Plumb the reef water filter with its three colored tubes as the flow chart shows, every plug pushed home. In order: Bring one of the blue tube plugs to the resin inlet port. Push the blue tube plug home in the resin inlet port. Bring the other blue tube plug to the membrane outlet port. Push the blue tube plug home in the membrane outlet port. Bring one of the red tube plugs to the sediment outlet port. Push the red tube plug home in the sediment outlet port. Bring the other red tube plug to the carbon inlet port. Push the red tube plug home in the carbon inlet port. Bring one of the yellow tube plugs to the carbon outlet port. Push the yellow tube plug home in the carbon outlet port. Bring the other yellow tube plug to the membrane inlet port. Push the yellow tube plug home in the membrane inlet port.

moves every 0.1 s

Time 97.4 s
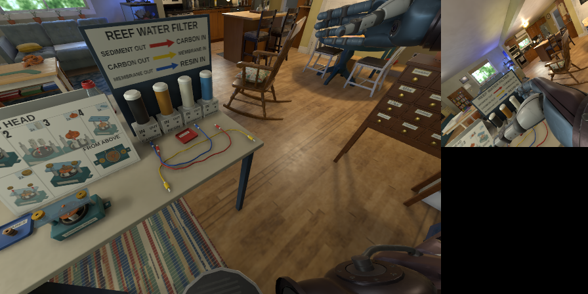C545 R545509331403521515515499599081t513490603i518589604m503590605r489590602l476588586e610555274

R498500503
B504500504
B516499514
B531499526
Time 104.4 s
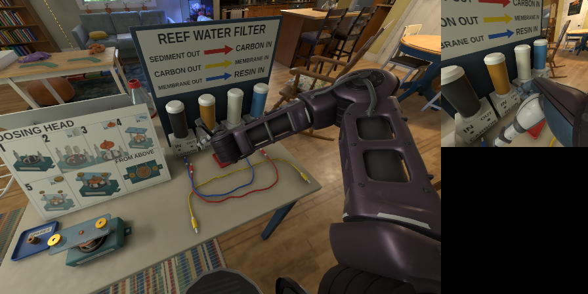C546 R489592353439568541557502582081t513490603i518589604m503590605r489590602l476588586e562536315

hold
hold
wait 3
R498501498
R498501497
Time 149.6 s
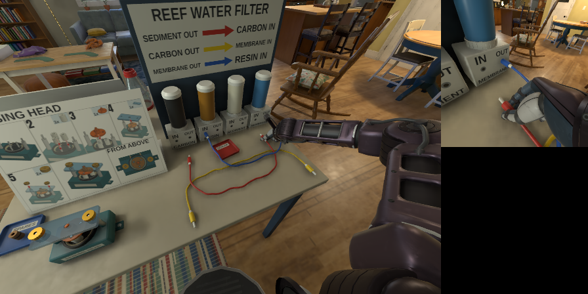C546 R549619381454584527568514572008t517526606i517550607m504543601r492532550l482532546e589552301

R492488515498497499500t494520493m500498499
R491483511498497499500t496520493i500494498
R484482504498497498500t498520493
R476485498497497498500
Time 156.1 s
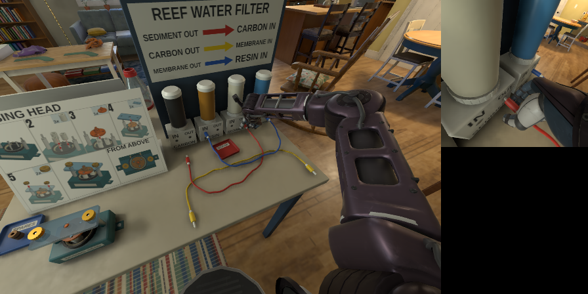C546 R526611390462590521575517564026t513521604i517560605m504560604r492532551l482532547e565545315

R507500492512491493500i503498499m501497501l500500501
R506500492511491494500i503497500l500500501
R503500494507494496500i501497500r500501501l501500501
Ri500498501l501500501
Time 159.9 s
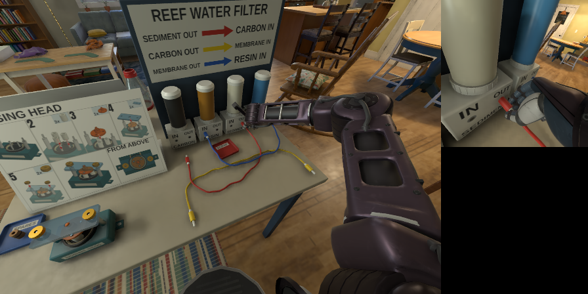C545 R528611392467589530568500573004t512528605i520550604m506539603r492535547l482535543e567546315

hold
R495500503t503523491i499494498m498495497r500501500l500500501
R497500501t502512496i500499500m499503500r500500501l501499503
R498501499t501498499i500505501m501514502r500499505l501498506
R500501498t501493499i500507501m501518502r500499507l500499504
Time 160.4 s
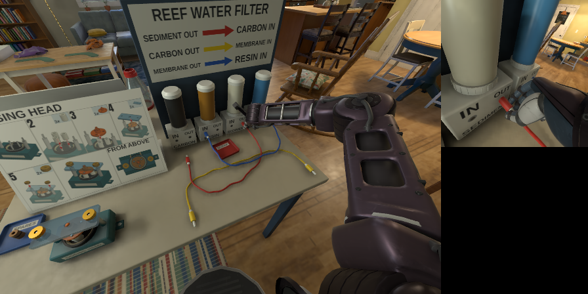C545 R528611391467589530568500574007t512528605i520552604m505543604r492535549l482534545e569546314

R501501497t501492500i500507501m501518502r500499506
Rt501492500m500509501l500500501
R501500496t500497500i500501500m500502500r500500502l500500501
R500498496
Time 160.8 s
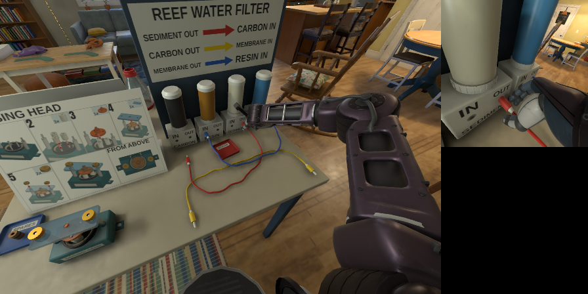C546 R529611390467589530567500574026t513520604i520559605m506559605r492534555l482533548e570546313

R500490493t500501500l500500501
R499481490
R491477484
R481481478500501501500
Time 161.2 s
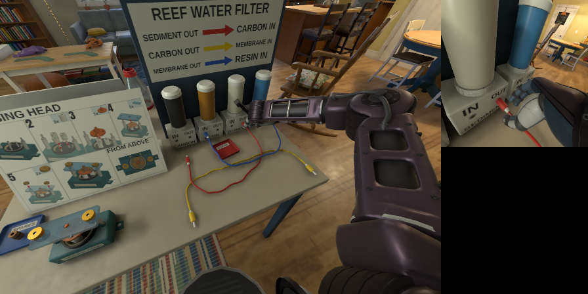C546 R528604386466589530567500574025t513521604i519558605m506558605r492534555l482533549e572542311

R468489472500502502500
R459496469500503503500l501500501e486493506
R454500467499503503500e479494509
R453501466499503504500e475496510
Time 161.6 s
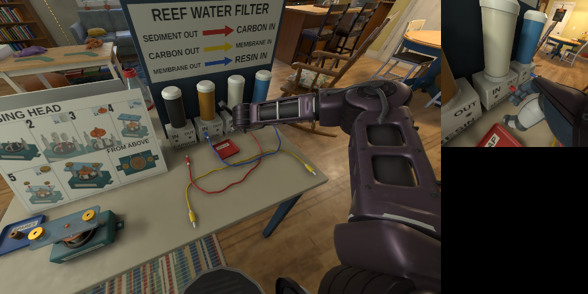C546 R513602374464588532570503571025t513521604i519558605m506558605r492534555l482533550e567540314

R453502466499503504500l500499500e470494510
R453501466499503504500e461484509
R453501466499503504500e454474506
R453500466499503504500e449471502
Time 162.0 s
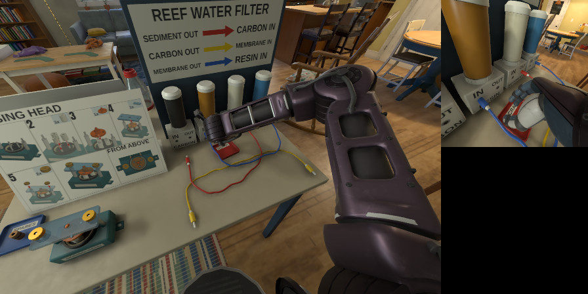C546 R494602361460586533573508568025t513521604i519558605m506558605r492534555l482533550e551534317

R454501466499504504500e449477499
R457504468499504503500e450483496
R465513474500502503500e460497498
R474521481500501502500e471509501
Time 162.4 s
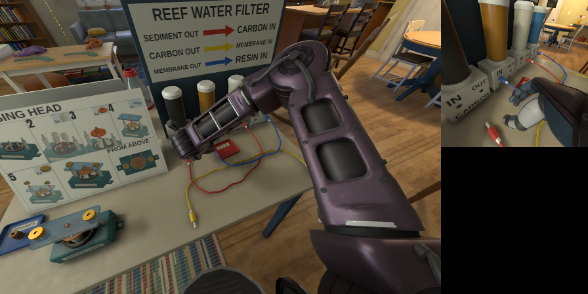C546 R477604349458584534576512564025t513521604i519558605m506558605r492534555l482532550e531528317

R484523488
R490520493
R495512496
hold
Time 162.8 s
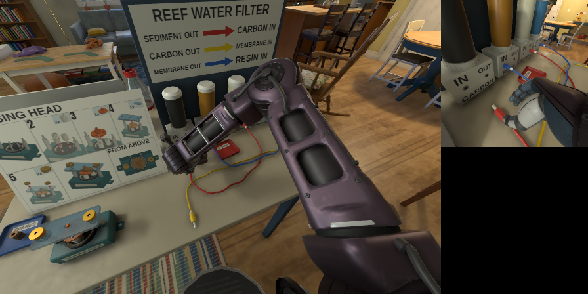C546 R472612345457584534576513564025t513521604i519558605m506558605r492534555l482532550e524534317

hold
hold
R500501499t505486500i499496500m498495501r500499496l500500497
Rm498491496
Ri499496500m498491496l500499497
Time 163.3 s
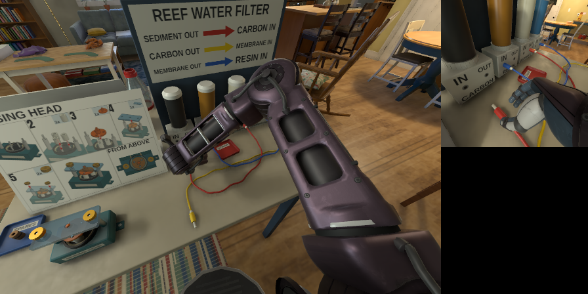C546 R472612345457584534576513564030t516512605i519555605m504554605r492533553l482532548e525534317

Rt501495500i499496500m500491496r500499497l501499498
Ri500496500m500493497r500499497
Ri500496500m500494498
Ri500496500m500494497
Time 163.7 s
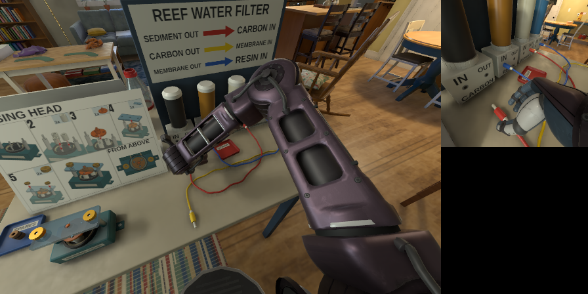C546 R472612345457584534576513564029t517507604i518551605m504545600r492532550l482532546e525534317

Ri499496500m500494498
Ri499495499
Ri499495499
hold
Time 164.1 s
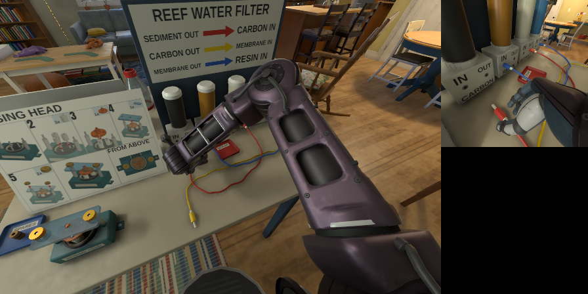C546 R472612345457584534576513564022t517507605i517545605m504538598r492532549l482532545e525534317

hold
hold
R498507504500499500500
R497513509
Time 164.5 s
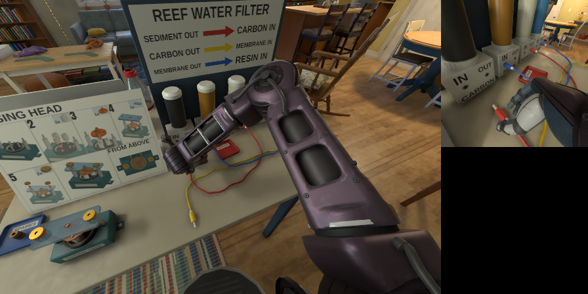C546 R472614347457584533575513565021t517507605i517544604m504538598r492532549l482531545e524534318

R497517510500499500500
R498517508500499500500
R498515505
R498511502
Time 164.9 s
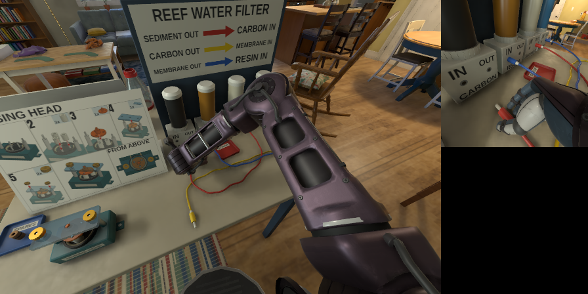C546 R471620350457584533575513565021t517507605i517544604m504538598r492532549l482531545e523540318

R499507500
Rm500499499
Ri501500500
Ri501501500
R499502499m500501501
Ri501502501m500502502
Ri500503501m500503503
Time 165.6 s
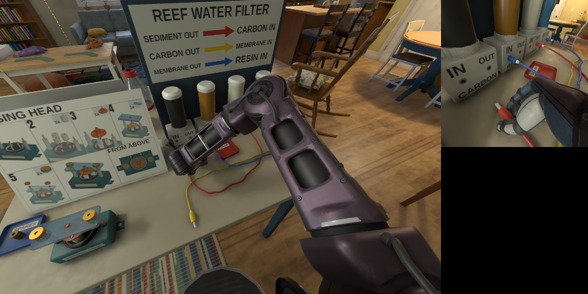C546 R471621350457584533575513565020t517507605i518543604m504537597r492532549l482531545e523541319

Rt498510501i500502501
Rt497508501i499502501m500504503
Rt497508501i499501500m500504503
Rt499509500i499500500m500505503
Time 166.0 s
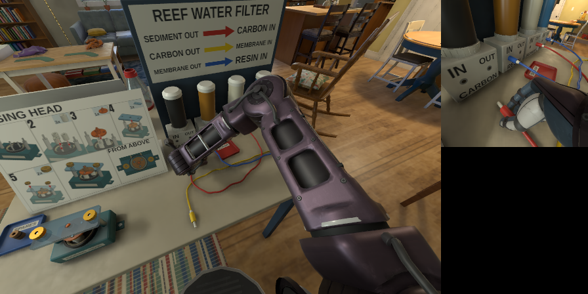C546 R471621350456584533575513565014t515515606i517544604m504538598r492532549l482531545e523541319

Rt500508500
Rt500508500i499498500
Rt499508500i500498500m500503502
Rt500508500i500497499m500501501
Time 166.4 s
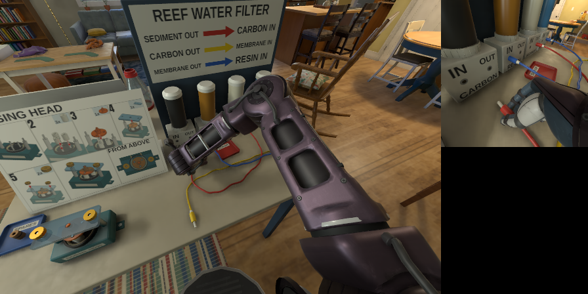C546 R471620350456584533575513565011t515518606i517544605m504539598r492532549l482531545e523541319

Rt501510500i501496499m500499500
Rt503513498m500498499
Rt503516498i501497499m500497499
Rt503517497i501500499m500496498
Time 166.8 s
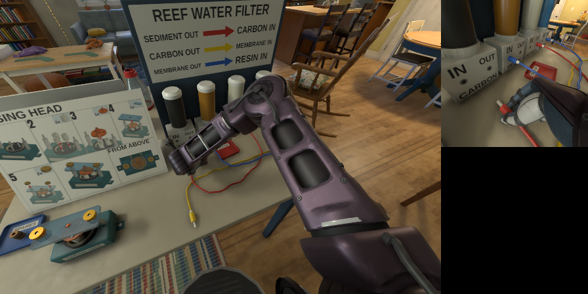C546 R471621350456584533575513565010t517519607i519545605m504538598r492532549l482531545e523541319

Ri500502500
Rt502518496i499501499m500497498
Rt500518496i498496498
R499501501
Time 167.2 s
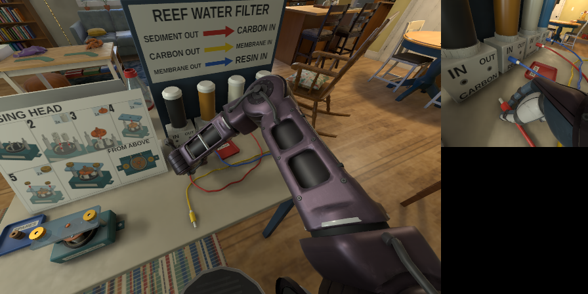C546 R471620350456584533574513565008t520523607i518548605m503538598r492532549l482531545e523541319

R498499505
R496498509499499499500t496513497
R495496512499497499500t493520494
R496491511498495499500t492521494e511501502
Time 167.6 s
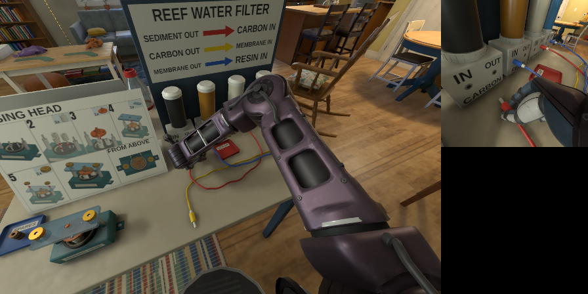C546 R469619354457585530573513567008t518524606i517549605m503540599r492532549l482531545e523540318

R497485508497494499500e517497502
R495483503497493499500t494521493e511491500
R491483499497493499500i500494498
R486488495497494499500
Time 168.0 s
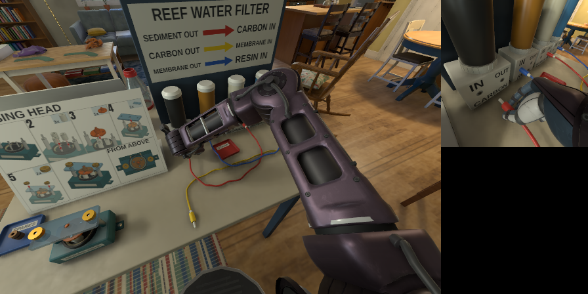C546 R467612355455587522566515573008t516525606i518550606m503542600r492532549l482531545e527538319

R482493495498495499500
R484497499499496499500
R489499505
R494500506e501505501
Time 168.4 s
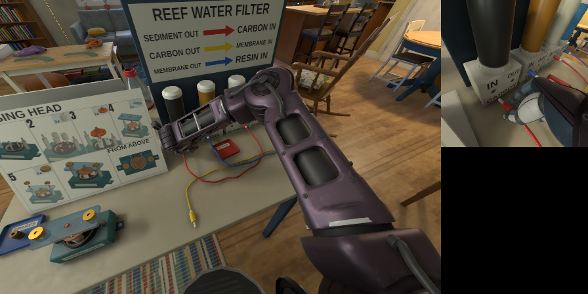C546 R461611356455588519563516576008t516526606i518550606m502543600r492532549l482531545e523537318

hold
hold
hold
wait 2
R498501499504504502500
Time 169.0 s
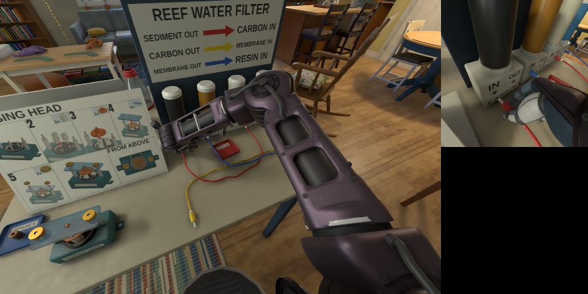C546 R461611356455587519563516576008t516526606i518550606m502543600r492532549l482531545e523538318

R496501500508507504500
R494502502508506503500
R496501504506504502500
hold
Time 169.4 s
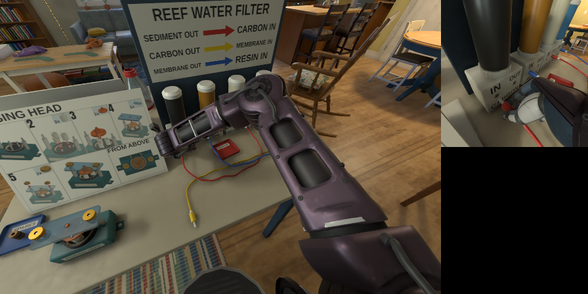C546 R460611358454583531568512572008t516526606i518550606m502543600r492532549l482531545e521540318

hold
hold
R499501499
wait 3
R499500500
R498499501
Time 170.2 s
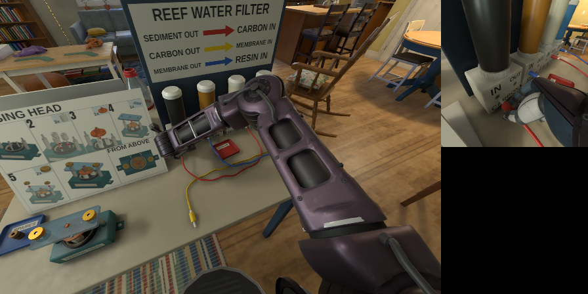C546 R459611358453583532569511572008t516526606i518550606m502543600r492532549l482531545e520540318

R498500502
R498500502
R498501502
R498500502
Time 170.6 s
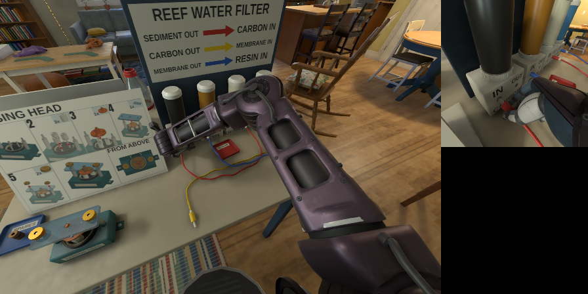C546 R459611360453583532569511572008t516526606i518550606m502543600r492532549l482531545e520541318

R498500502
hold
R499501500
hold
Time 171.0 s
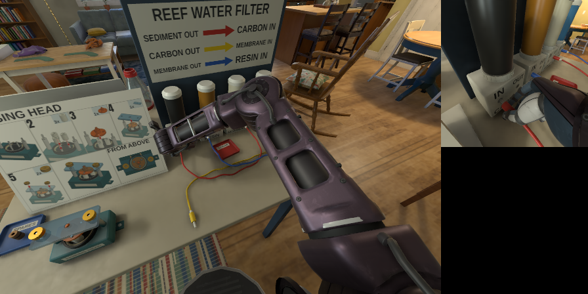C546 R458611361453583531569511572008t516526606i518550606m502543600r492532549l482531545e519541318

hold
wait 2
R498500500
R497500502
R497501503
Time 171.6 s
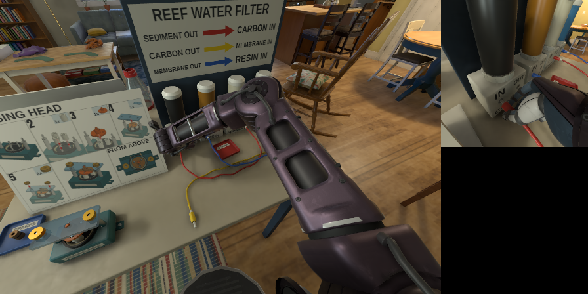C546 R458610361453583531569511572008t515525606i518550606m502543600r492532549l482531545e519541318

R497501503
R497500503
R496500503
hold
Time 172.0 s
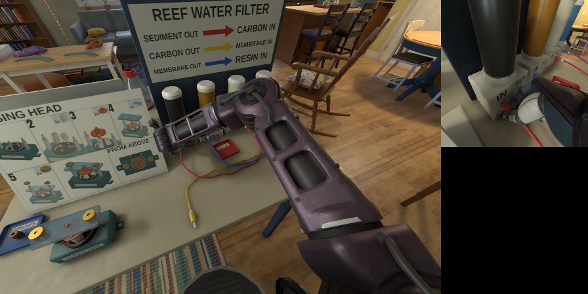C546 R458610362454583531569511572009t515525606i518550606m502543600r492532549l482531545e519542318

hold
hold
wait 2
R498501499t501504499i500497499m501496498
R497501498t500499500i500499500m500499500
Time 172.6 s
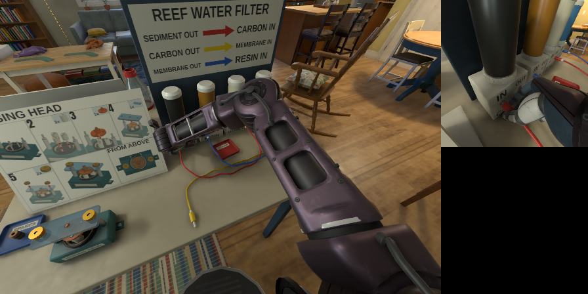C546 R457611362454583531569511572009t515525606i518550606m502543600r492532549l482531545e518542318

R497500497t500498500i500502500m500502500
R496500497t499497500i499504500m499504501
R495500497t498493499i500507500m499510502r500500501l500500501
R496501497500500499500t498496498i501507499m501514503r500500502
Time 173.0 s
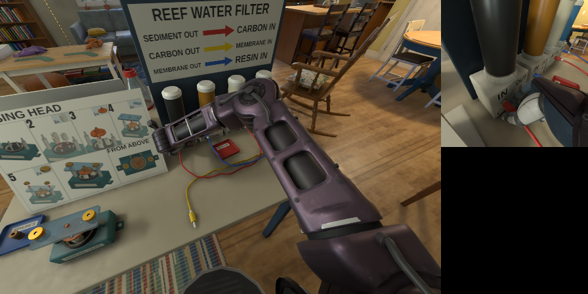C546 R457610362453583532569511572018t516521606i517555606m502548601r492532550l482531546e518542317

R499501495500500495500t498499499i503505499m502515504r500501504l500501503
R503501494500499491500t498502499m503506503l500501503
R504500493501498489500i502499500m503499501
R504501493501497489500t499502500i500497500r500500501
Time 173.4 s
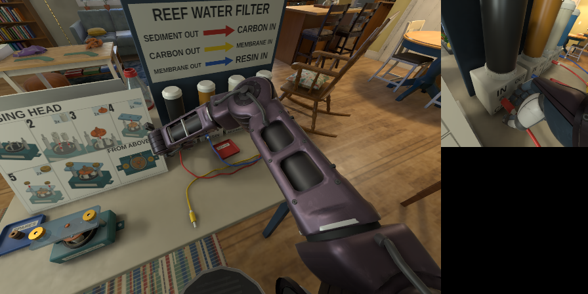C546 R458611360462587531568504573026t513520605i520560605m504559605r492533553l482532549e515541317

R502501495r500500501l500500501
Ri500498500m500499500
hold
Rr500501501
hold
R499500498500500499500t500506499i500496500m500496500
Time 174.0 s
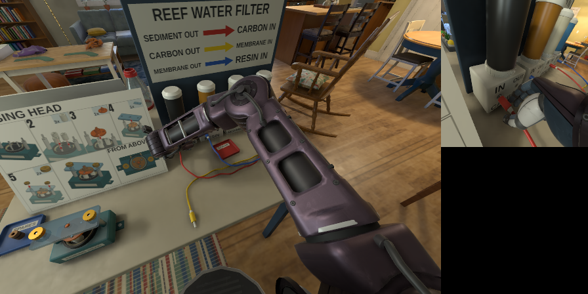C546 R459611359466589531567500574022t513522605i520557605m505557605r492534555l482532550e514540316

hold
Rt500505500i500496500m500495500
Rt500504500m500495500
Ri500501500m500495500
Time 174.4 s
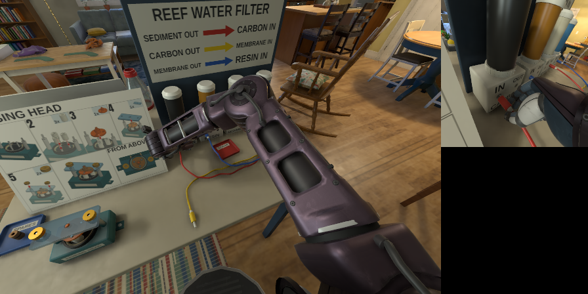C546 R459611359467589531567500574012t513527605i520554605m505550605r492534555l482532550e514540316

Rt500499500i500501500m500495500
Rt500499500m500495500
Rm500495500
Rm500495500
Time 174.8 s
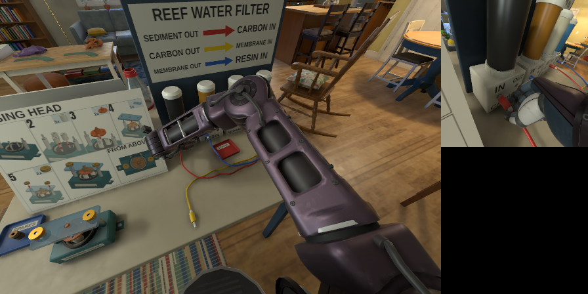C546 R459611359467589531567499574011t513526605i520555605m505544605r492534555l482532550e514540316

Rm500495500
Rm500495500
Rt501509498i499495499m500497498
Rt501516495i499492498m499494496r500500498l501501498
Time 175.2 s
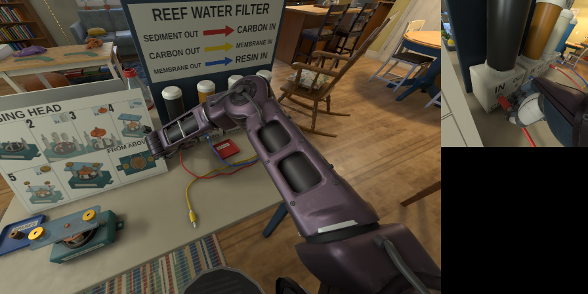C546 R459611359467589531567500574007t513528604i520553605m505541605r492534555l482532550e514540316

Rt501512497i499494499m499496497
Rt501513496i499494498m499495497r500500497
Rt501514495i499492497m500494496l500500498
R499501500t502515494i499491497m500493496r500500498
Rr500500498l500500498
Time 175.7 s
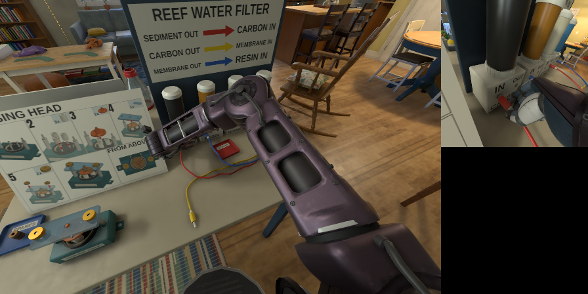C546 R459611359467589531568499574005t513530604i520553605m505541605r492534552l482533546e514540316

Rt502517494m499492496r500500498l500500498
R498500501t502519493i498490497m499491495r500500498
R497500502t502521491i498489496m499490494r499500498l500501498
R497501504
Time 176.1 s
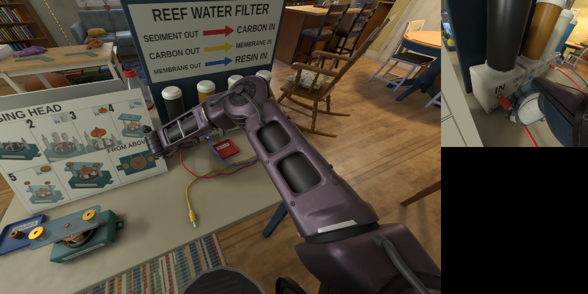C546 R458611359467589531568499574004t512530604i519552605m504541604r492534549l482534544e514540316

R496501505r500501498
R496501505i499489497r500501499l500501499
R495501506
R495501507
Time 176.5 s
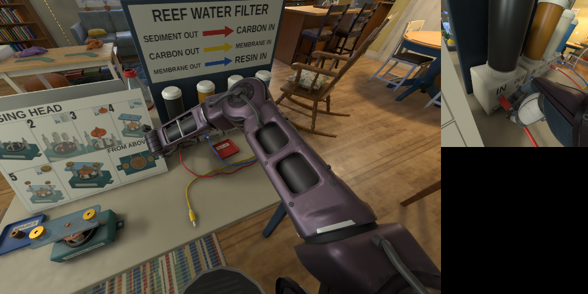C545 R458611361467589531568499574004t512530604i519552605m503540604r492534548l482535543e513541317

R495501507r500501499
R495502506
R495501506
R495501507
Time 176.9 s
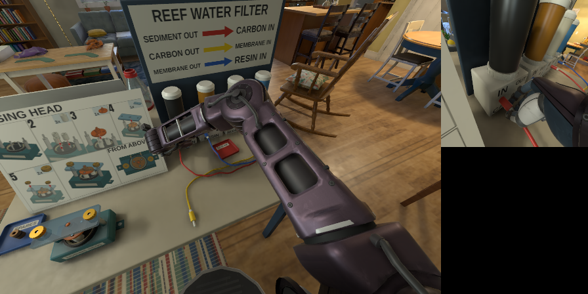C545 R457611362467589531568499574004t512529604i519551605m503539604r492535547l482535543e512542317

hold
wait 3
R496501504t504520492i500492497m501494496r500501500
R497501501t502509497i500498499m502503500r500500503l501499503
R499501500t501497500i501504500m502515501r500499507l501498506
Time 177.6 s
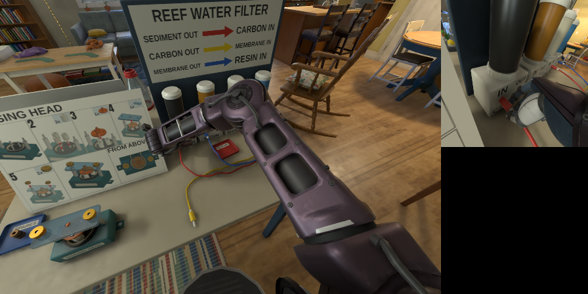C545 R457611362467589531568499574004t511529604i519552605m503539604r492536548l482535543e512542317

R500500498t501492501i501506501m501517502l500499504
R500500497t501492501i501506501m501517502r500499503
R501500496i501505501m501508501r500500502l500500501
R501500496i500501500
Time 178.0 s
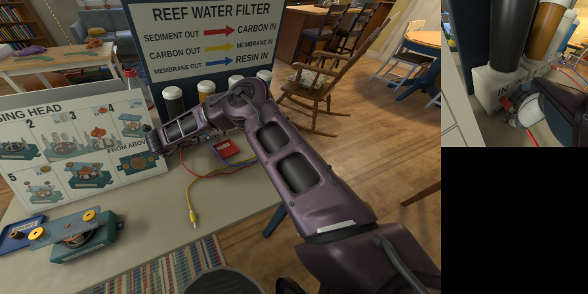C546 R458611360467589531567499574024t512521605i520558606m505558606r492534554l482534548e514541316

R501498496t500500499
R501490494r500500501l500500501
R503481489l500500501
R505478477e508475497
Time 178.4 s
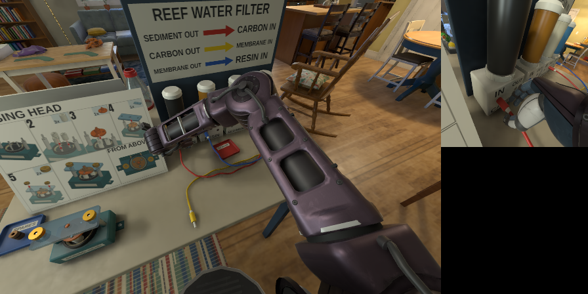C546 R459607358467589531567499574024t512521604i520558606m506558605r492534555l482533549e515537316

R508482465t500500501e504468493
R510490454e498464488
R511497446e493468486
R511501444e493478489
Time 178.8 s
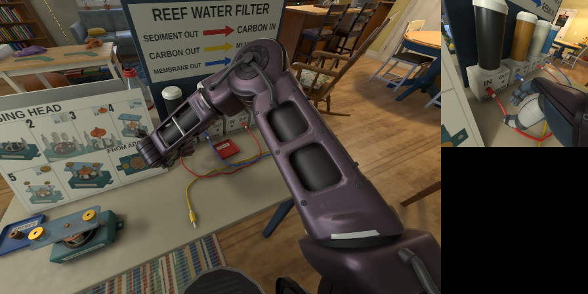C546 R463601341466589531567499574024t512521605i520558606m506558605r492534555l482533549e514524312

R510502447499502500500e493487492
R508502457498507500500e488489490
R506501467498513500500e483488487
R503501477497520501500e481489486
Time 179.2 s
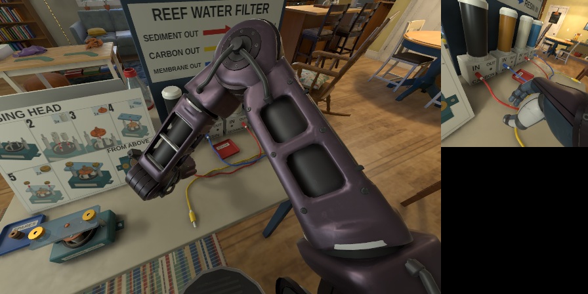C546 R467601323469589533574501568024t512521605i520558606m506558605r492534555l482533549e509519307

R501501483496525502500e482492487
R500502487496528503500e484495489
R500501489496528504500e488496491
R500501490497528504500e491497493
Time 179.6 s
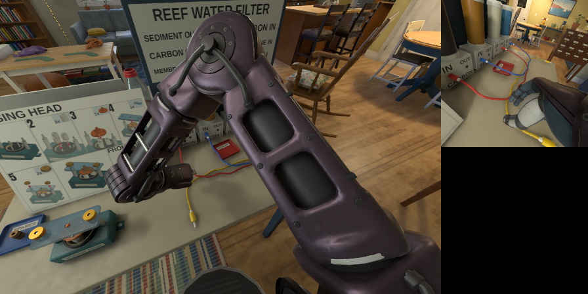C546 R468602318478590538593508536024t512521605i520558606m506558605r492534555l482533549e501517302

R500501490498527504500e492498494
R500501490499527503500e492499494
R500500490499528503500e494499495
R500500490499528504500e496500497
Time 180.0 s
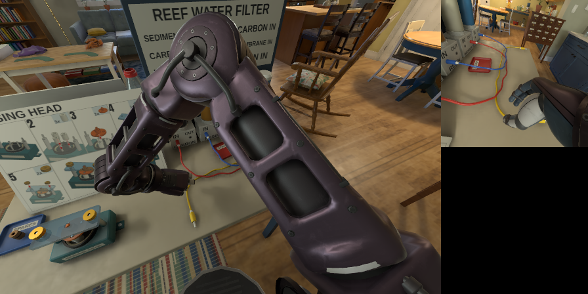C546 R469602315490590543599513497024t512521605i520558606m506558605r492534555l482533549e497517300

R500501491500527504500e497500498
R500501491501527503500e497500498
R500501490501527502500e498501499
R500501490501527502500e499501500
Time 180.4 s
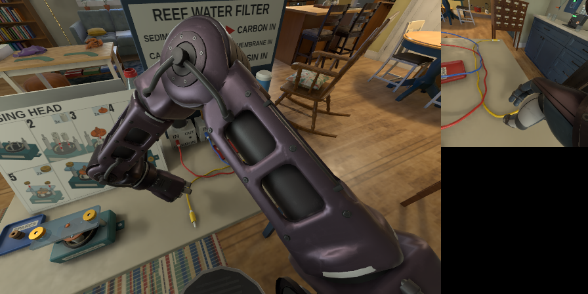C546 R470602311503589545590518459024t512521605i520558606m506558605r492534555l482533549e495518298

R500501491501528502500e500501501
R500501491502528502500
R499501491502527501500
R499501491501527500500
